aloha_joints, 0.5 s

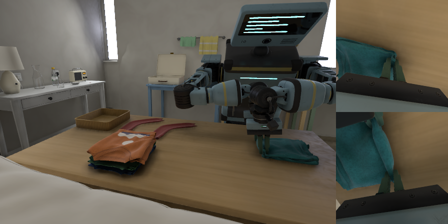R joints 108 19 -84 121 69 -92 102, 394 1 20, 11 13 -98, -4 -99 -14, 10. L joints 119 6 -92 80 86 -96 -108, 517 2 21, -5 14 -99, -4 -99 -14, 9. Torso joints 300. Base. Camera 1243 -149 354, -92 -29 -27, -30 96 0
[2.078, 0.112, -1.601, 1.401, 1.503, -1.667, -1.888, 0.08, 1.879, 0.330, -1.463, 2.104, 1.210, -1.606, 1.780, 0.09, 0.300, 0.000, 0.000, 0.000]

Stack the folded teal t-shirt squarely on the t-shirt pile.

[2.076, 0.124, -1.601, 1.406, 1.503, -1.668, -1.891, 0.05, 1.877, 0.315, -1.464, 2.087, 1.214, -1.607, 1.778, 0.05, 0.300, 0.000, 0.000, 0.000]
